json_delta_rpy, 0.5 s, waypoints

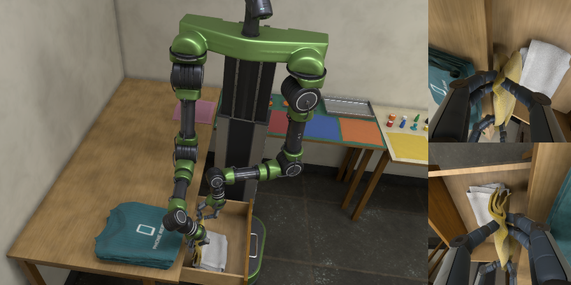R 417 -70 799, -20 5 -98, 13 -99 -8, 3, tips 0 -8 142, 12 13 146, -12 12 146. L 270 -90 799, 23 -44 -87, -4 89 -46, 4, tips 0 10 142, 12 -11 144, -12 -12 145. Base. Camera 1230 148 2113, -74 -16 -65, -25 97 5

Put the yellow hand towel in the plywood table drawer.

{"right": {"position": {"x": -10.2, "y": 69.7, "z": -84.2}, "rotation": {"roll": 0.0, "pitch": 0.0, "yaw": 0.1}, "grip": 0.00, "thumb": {"thumb_x": 0.0, "thumb_y": 15.3, "thumb_z": -7.6}, "index": {"index_x": 0.0, "index_y": -15.5, "index_z": -6.4}, "middle": {"middle_x": 0.0, "middle_y": -15.5, "middle_z": -7.1}}, "left": {"position": {"x": -11.1, "y": 69.8, "z": -83.5}, "rotation": {"roll": 8.1, "pitch": 1.0, "yaw": 1.6}, "grip": 0.00, "thumb": {"thumb_x": 0.0, "thumb_y": -16.6, "thumb_z": -7.7}, "index": {"index_x": 0.0, "index_y": 12.9, "index_z": -5.7}, "middle": {"middle_x": 0.0, "middle_y": 14.7, "middle_z": -6.0}}, "base": {"forward": 0.0, "left": 0.1, "turn_left": 0.0}}
